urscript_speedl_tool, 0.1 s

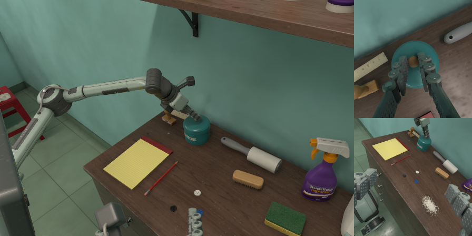R -69 409 248, 2 53 85, 100 -7 1, 116. L 16 630 786, 49 82 31, 54 0 -84, 19. Camera 743, -5 63 78, 100 8 0

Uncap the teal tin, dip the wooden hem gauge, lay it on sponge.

speedl(in_tool([0.000, 0.000, 0.000, 0.00, 0.00, 0.00]), a=5) # right
rq_move(0) # right
speedl(in_tool([0.037, 0.002, -0.053, 0.00, 0.00, 0.00]), a=5) # left
rq_move(234) # left
